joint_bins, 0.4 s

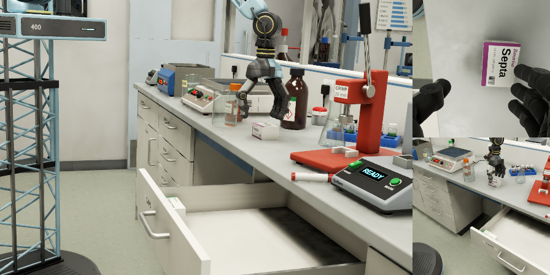R joints -34 62 -9 74 11 45 -37, 770 393 1025, 0 -1 -100, 52 86 -1, 89, tips 0 -57 176, 30 55 178, 0 55 178, -30 55 178. Torso joints 767. Camera 1707 -970 1269, -64 74 -20, 75 66 5

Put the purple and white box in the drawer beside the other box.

122 133 128 117 127 133 136 150 128 128 128 128 128 128 128 128 128 128 128 128 128
